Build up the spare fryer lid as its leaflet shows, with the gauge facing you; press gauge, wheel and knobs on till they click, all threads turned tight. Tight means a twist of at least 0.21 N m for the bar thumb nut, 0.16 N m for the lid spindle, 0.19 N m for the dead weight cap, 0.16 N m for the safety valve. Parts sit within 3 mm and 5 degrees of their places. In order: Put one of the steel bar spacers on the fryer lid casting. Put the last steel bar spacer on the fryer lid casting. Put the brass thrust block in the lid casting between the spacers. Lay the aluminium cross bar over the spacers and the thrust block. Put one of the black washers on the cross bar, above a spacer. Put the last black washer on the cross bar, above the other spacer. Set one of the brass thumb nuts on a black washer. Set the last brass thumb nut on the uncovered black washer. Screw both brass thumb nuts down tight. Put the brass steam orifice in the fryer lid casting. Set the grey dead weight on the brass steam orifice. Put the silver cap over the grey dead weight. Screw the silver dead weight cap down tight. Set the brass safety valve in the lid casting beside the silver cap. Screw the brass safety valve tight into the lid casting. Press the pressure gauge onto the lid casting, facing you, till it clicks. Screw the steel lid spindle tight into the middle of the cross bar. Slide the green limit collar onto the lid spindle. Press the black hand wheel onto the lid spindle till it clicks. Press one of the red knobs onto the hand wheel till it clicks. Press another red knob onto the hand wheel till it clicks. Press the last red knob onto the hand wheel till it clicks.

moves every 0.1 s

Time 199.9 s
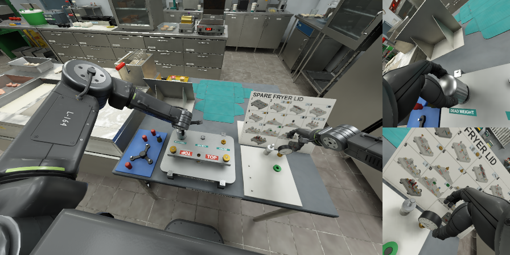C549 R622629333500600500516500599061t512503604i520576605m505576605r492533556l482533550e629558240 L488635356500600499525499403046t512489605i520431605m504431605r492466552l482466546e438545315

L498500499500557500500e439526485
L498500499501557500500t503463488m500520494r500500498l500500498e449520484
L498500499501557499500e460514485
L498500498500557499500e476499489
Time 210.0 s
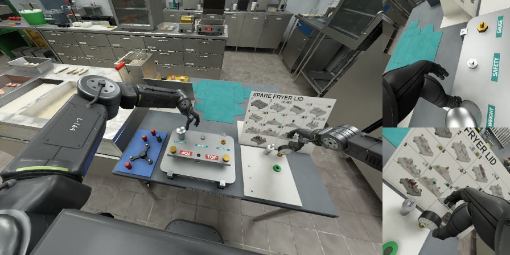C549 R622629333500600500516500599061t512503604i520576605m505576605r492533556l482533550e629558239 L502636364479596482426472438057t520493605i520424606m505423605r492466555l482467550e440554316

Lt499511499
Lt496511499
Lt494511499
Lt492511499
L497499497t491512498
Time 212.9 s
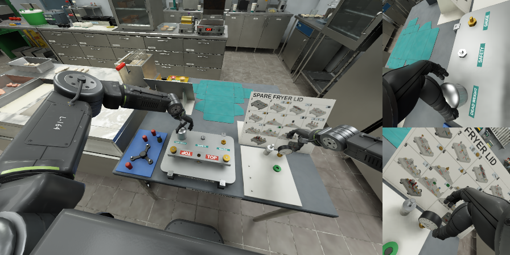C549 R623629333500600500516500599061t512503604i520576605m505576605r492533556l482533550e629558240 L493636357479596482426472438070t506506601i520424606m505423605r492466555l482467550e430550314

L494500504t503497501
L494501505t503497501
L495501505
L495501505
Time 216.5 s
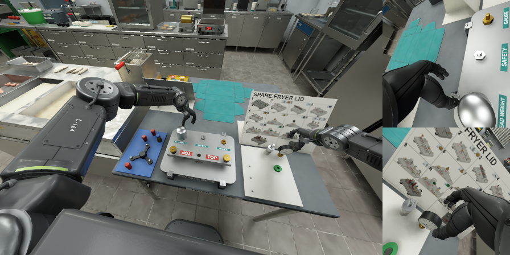C549 R623628332500600500516500599061t512503604i520576605m505576605r492533556l482533550e630558238 L497635368479596482425472440055t513491605i520424606m505423605r492466555l482467550e439555315

L503499496t518510498i500499500m500499500
L507496502t519518497i500493500m500494500
L510491508t518520497m500493500
L506483503502498499500t518520496
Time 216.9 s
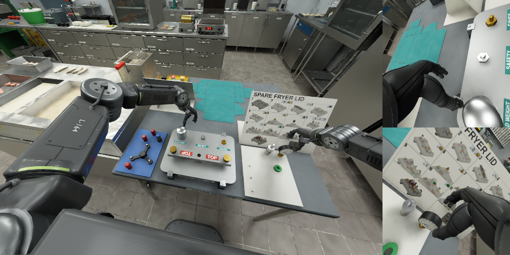C549 R623628332500600500516500599061t512503604i520576605m505576605r492533556l482533550e630557238 L499635370479596482425472440067t519498605i520418606m505419605r492466555l482467550e441556315

L497480492503497498500t511516496
L486482480505496496500t499508498
L479488473505495494500t489496502
L477493468505495493500t487493503
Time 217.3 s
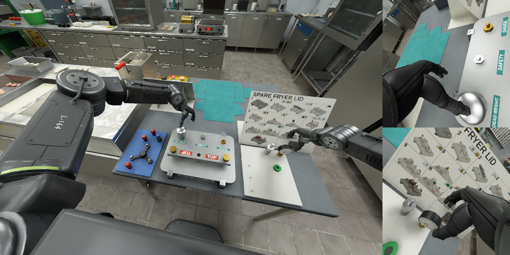C549 R622628333500600500516500599061t512503604i520576605m505576605r492533556l482533550e630558240 L495629365484598487427480435081t523510603i520417606m505417605r492466555l482467550e433550315

L478495467506495493500t487493502e456490485
L481502471506495492500e459504485
L485510477507495492500e466516487
L491519486507495491500e476523490
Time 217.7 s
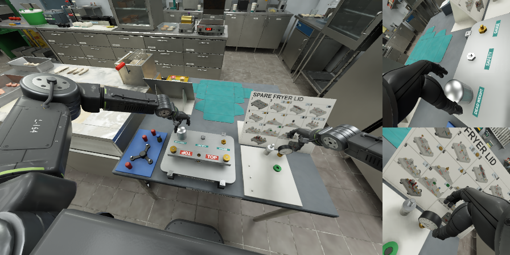C549 R623629333500600500516500599061t512503604i520576605m505576605r492533556l482533550e630558240 L489631356494600495430492429076t513505604i520417606m505417605r492466555l482467550e418549310

L495522493506495492500
L498517497504497494500
hold
L500502498
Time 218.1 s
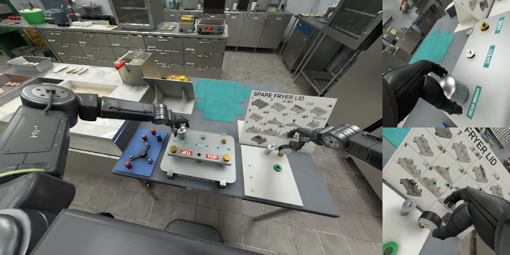C549 R623628333500600500516500599061t512503604i520576605m505576605r492533556l482533550e630557239 L489635355500600500432500427076t513505604i520417606m505417605r492466555l482467550e414555307

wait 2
L499500499
hold
L498500499500501500500t500493500i500504500m500505500
L497500500500503500500t500488500i500510500m500511500
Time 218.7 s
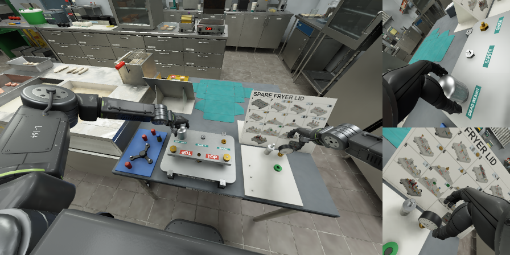C549 R623628333500600500516500599061t512503604i520576605m505576605r492533556l482533550e630557239 L489635355500600500431500427069t513501604i520420606m505419605r492466555l482467550e414555307

L497500501500505500500t500488500i500510500m500512500
L498500501500507500500t500488500i500510500m500512500
L499500500501507500500t500494500i500510500m500511500
L499500499501507500500t500495500i500505500m501499500
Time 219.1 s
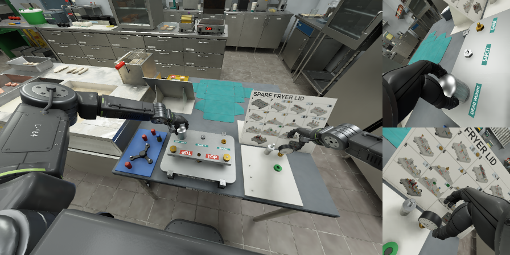C549 R623628333500600500516500599061t512503604i520576605m505576605r492533556l482533550e630557239 L488635356500600500427500432049t513491605i520429606m505430606r492466555l482467550e414554308

L499499499500507500500t500486499m500505499r500500499l501500499e502499501
L499499498500507500500t501472494i499509499m500512497r500500497l501500498
L499499499500507500500t502462488i498516497m500519494e502503501
L499500499500508500500i499517497l501500498
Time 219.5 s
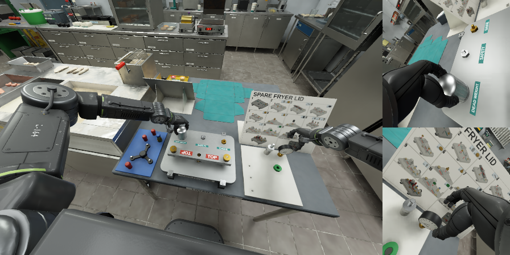C549 R623628333500600500516500599061t512503604i520576605m505576605r492533556l482533550e630558240 L488636356500600500421500438047t515488604i520429606m505429605r492466553l483467549e415554308

L500499499500508500500t500463488i499519497m500521494r499500498l501500498
L500499499500508499500r499500498
L500499499500509500500t498463488r500500498l500500498
L500499499500513500500
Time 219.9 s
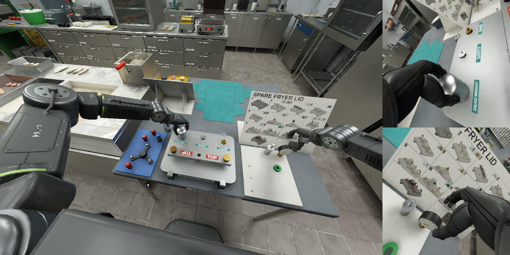C549 R623629333500600500516500599061t512503604i520576605m505576605r492533556l482533550e630558240 L488636356500600499415500447046t518488605i519430605m504431605r492466551l483467546e415554308

L500499498501515500500t495463487r500500498l500500498
L500499499500500500500
hold
Lt493463487r500499498l500499499
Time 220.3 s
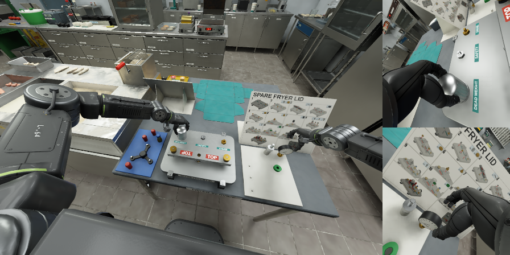C549 R623629333500600500516500599061t512503604i520576605m505576605r492533556l482533550e630558240 L488636356500600499414499449046t516489605i520430605m504431605r492467549l482467545e415555308

hold
hold
L499499499
L499499499501504499500
L499499499501506499500t495462487m501519495r500499499l500499499
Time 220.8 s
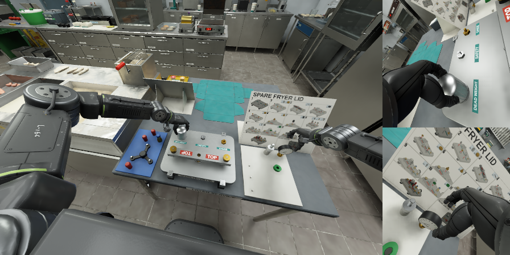C549 R623629333500600500516500599061t512503604i520576605m505576605r492533556l482533550e630558240 L488636356500600499414499449046t515489605i520430605m504431605r492466548l482466544e415555308

L499498499501506499500
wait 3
Lt496471493i500513499m501515497r499499500
Lt497490499i500505500m501505499r500499500
Lt500501500i500499500m500499500r500501500
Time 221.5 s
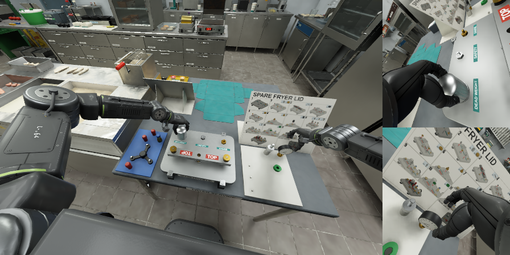C549 R623629333500600500516500599061t512503604i520576605m505576605r492533556l482533550e630558240 L488636356500600500412500453048t516490605i520429606m504430606r492464547l482465543e414556308

Lt500501500m500499500r500501500
Lt499501500i500498500m500498500
L499496498t499501500i500498500m500498500
L497484498t499506499i500494500m500495500r500500501l500500501
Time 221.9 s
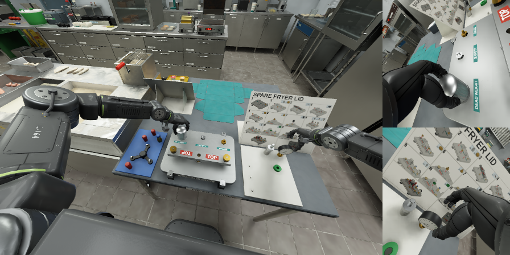C549 R623629333500600500516500599061t512503604i520576605m505576605r492533556l482533550e630558240 L488635356501600500411501454053t516492605i520427606m504427606r492465547l482465543e414556308

L494472498t498508500i500493500m500493500r500502502l501502502
L485468498500497500500t498506500i500496500m501496500r500501505l500501504
L474472498500493500500t498502500i499500500m501500500r500500503l500501503
L461484498500487500500t498499500i500503500r500500503
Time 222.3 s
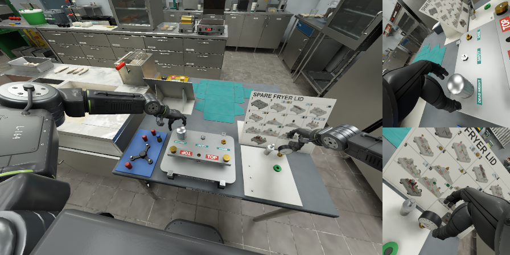C549 R623629333500600500516500599061t512503604i520576605m505576605r492533556l482533550e630558240 L484626356501600500413501451064t514499605i520422606m505423606r492466551l482467546e409551304

L453495499500483500500r500499503l500500501e471492478
L446504499500481500500t499499500l500500501e469500475
L445509498499480500500r500500503l500500501e469509473
L450514498499482500500l500500501e475511476
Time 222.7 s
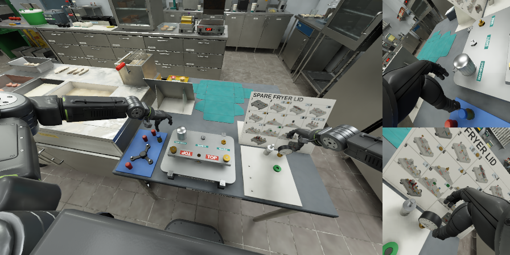C549 R623629333500600500516500599061t512503604i520576605m505576605r492533556l482533550e630558240 L467627356501600500425501433061t513498605i520424606m505424606r492466554l482467548e398551295

L460518498500485501500l501500501
L473524499500491501500l501500502
L484528499
L493522499
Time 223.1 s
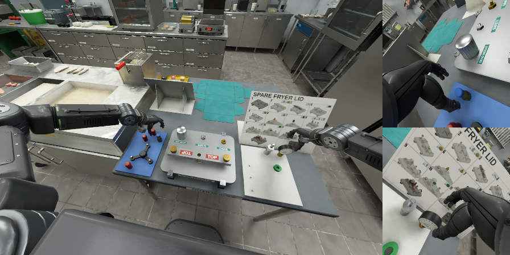C549 R623628333500600500516500599061t512503604i520576605m505576605r492533556l482533550e630558240 L455635356500600500435500424061t513497605i520424606m505424606r492466555l482467550e394554291

L497512499
hold
hold
hold
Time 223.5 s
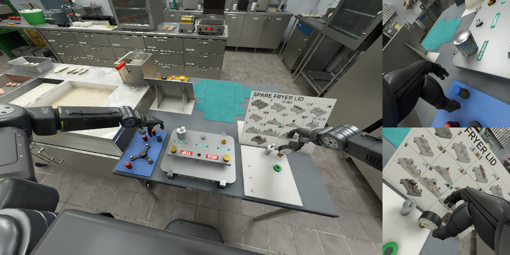C549 R623628333500600500516500599061t512503604i520576605m505576605r492533556l482533550e630558240 L455637355500600500435500424061t513497605i520424606m505424606r492466555l482467550e394556291

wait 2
L501499499
L501499499
L501499499
hold
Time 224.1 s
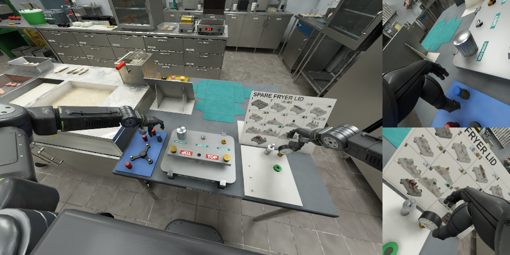C549 R623628333500600500516500599061t512503604i520576605m505576605r492533556l482533550e630558240 L455637355500600500435500424061t513497605i520424606m505424606r492466555l482467550e394556292

hold
Lt500495500i500505500m500505500
Lt500489500i500510500m500511500
Lt500489500i500511500m500512500
Lt500495500i499501500m500502499
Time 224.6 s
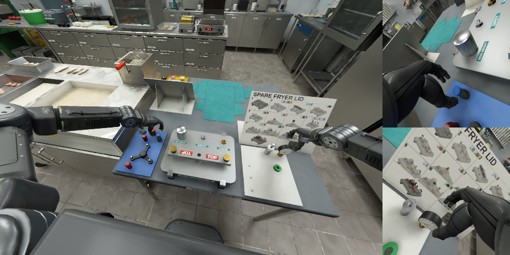C549 R623628333500600500516500599061t512503604i520576605m505576605r492533556l482533550e630558240 L455637355500600500435500424041t513488605i520434606m505434606r492466555l482467550e394556292

Lt501484498i499507499m500507498r500500498l500500499
Lt500498500i500502500m500502500r499500500l500501500
Lt500492499i500507499m500507499l500501500
Lt500505500i500499500m500499500r500500501l500500501
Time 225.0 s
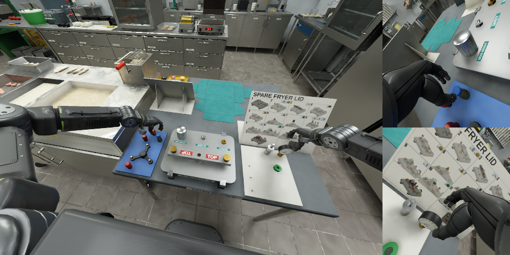C549 R623628333500600500516500599061t512503604i520576605m505576605r492533556l482533550e630558240 L455637355500600500435500424031t513481604i520437605m505438605r491466555l482468550e394556292

L500505499t500504500i500499500m500499500
L500516499
L500527498
L500533498
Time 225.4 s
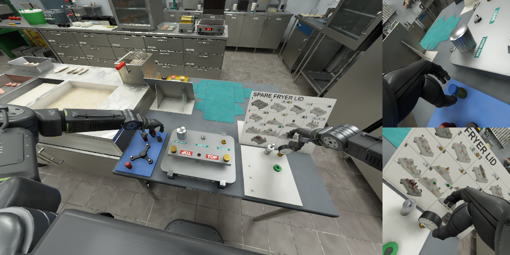C549 R623628333500600500516500599061t512503604i520576605m505576605r492533556l482533550e630558240 L455641356500600500435500424035t513485604i520437605m505437605r492466555l482467550e395558293

L500533498500499500500
L500533498
L500526498
L500515499
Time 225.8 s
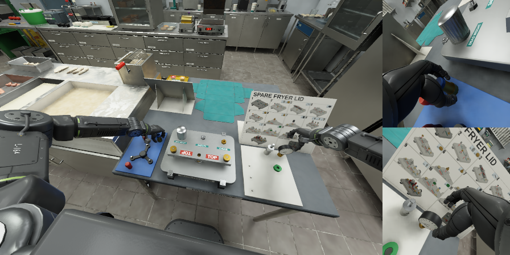C549 R623628333500600500516500599061t512503604i520576605m505576605r492533556l482533550e630558240 L455653355500600500436500423036t513485604i520436605m505437605r492466555l482467550e398564295

hold
hold
hold
L500500499t500497500i500503500m500502500
Lt500492500i500508500m500508500
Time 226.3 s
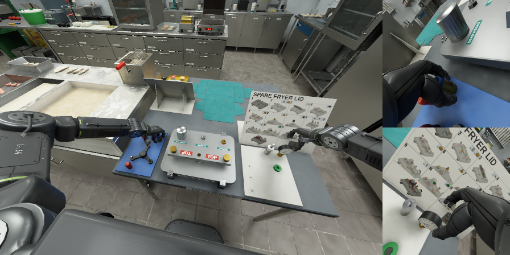C549 R623628333500600500516500599061t512503604i520576605m505576605r492533556l482533550e630558240 L455654355500600500436500423033t513483604i520438605m505438605r492466555l482467550e399565295

Lt500489500i500512500m500511500
Lt500496500i500502500m500502500
Lt501490498i499503499m500503499r500500498l500500498
Lt502483495i499506498m500505497l501500498
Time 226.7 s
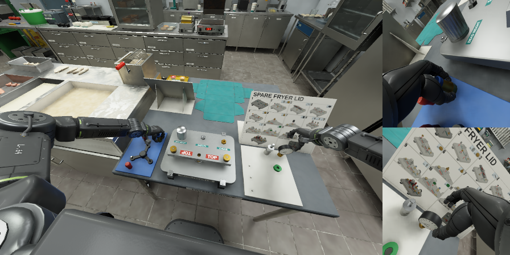C549 R623628333500600500516500599061t512503604i520576605m505576605r492533556l482533550e630558240 L455654355500600500436500423022t513477604i520443605m505443605r492466555l482467549e399565295

Li499507498m500507497r500500497
Lt501482494i499510497m500509496l501500498
Li499511497m500510497r500500498
L500497499r500500498l500500498
